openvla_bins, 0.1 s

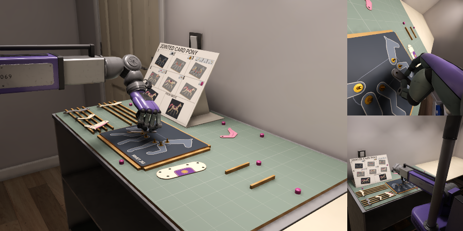R -86 57 1055, -15 98 14, 73 20 -65, 0, tips 18 34 105, 19 59 105, 7 32 73, -8 29 67, -17 31 59. Base. Camera 452, 0 -94 -33

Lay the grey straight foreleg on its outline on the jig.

129 130 126 128 128 128 0 128 128 128 128 128 128 128 128 128 128 128 128 128 128 128 128 128 128
